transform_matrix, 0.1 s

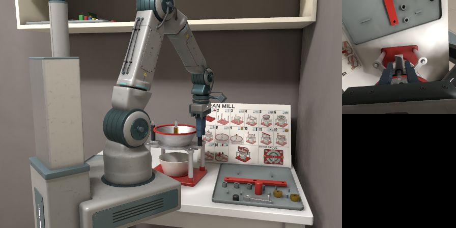R 440 99 195, 0 1 -100, -87 -49 0, 28. Base. Camera -402 -861 495, 58 80 -17, 81 -59 0
matrix: 0.494 -0.870 -0.003 0.440 -0.870 -0.494 0.007 0.099 -0.008 -0.001 -1.000 0.195; gripper: 0.028
base: 0.000 0.000 0.000

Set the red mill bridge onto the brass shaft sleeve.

matrix: 0.493 -0.870 -0.003 0.441 -0.870 -0.493 0.006 0.098 -0.007 0.000 -1.000 0.217
